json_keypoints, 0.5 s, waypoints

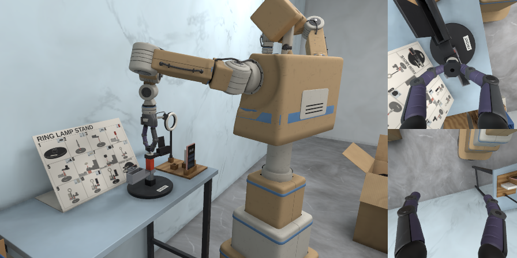R 352 -337 450, 1 0 -100, 0 100 0, 126, tips 0 -74 146, 0 74 147. L 366 402 190, 1 0 -100, -100 4 -1, 26, tips 0 21 145, 0 -21 145. Base. Camera -589 962 555, 74 -62 -25, -64 -77 3
{"right": {"points": [350.6, -337.4, 569.5, 351.7, -409.9, 449.2, 351.7, -263.8, 449.9], "thumb": [0.0, -74.4, 146.1], "index": [0.0, 73.6, 146.7]}, "left": {"points": [365.5, 402.0, 310.3, 343.3, 402.4, 190.2, 389.1, 400.7, 190.4], "thumb": [0.0, 21.5, 144.5], "index": [0.0, -21.0, 145.3]}, "base": [0.0, 0.0, 0.000]}

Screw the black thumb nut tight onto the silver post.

{"right": {"points": [350.3, -337.9, 569.5, 351.4, -410.3, 449.1, 351.4, -264.2, 449.9]}, "left": {"points": [365.7, 402.2, 301.8, 350.8, 402.3, 181.8, 381.9, 401.2, 181.9], "thumb": [0.0, -12.5, 126.5], "index": [0.0, 26.6, 114.0]}, "base": [0.0, -0.2, 0.000]}
